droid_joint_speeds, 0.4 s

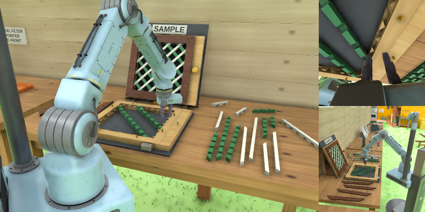R joints -43 43 -15 102 5 42 -64, 497 283 71, 1 0 -100, 95 -30 1, 23. Torso joints 517. Base. Camera -24 -606 524, 45 81 -37, 87 -49 0

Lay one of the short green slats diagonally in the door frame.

[0.43, -0.04, -0.14, 0.13, 0.20, -0.06, -0.07, 0.68, -0.002, 0.000, 0.000, 0.000]
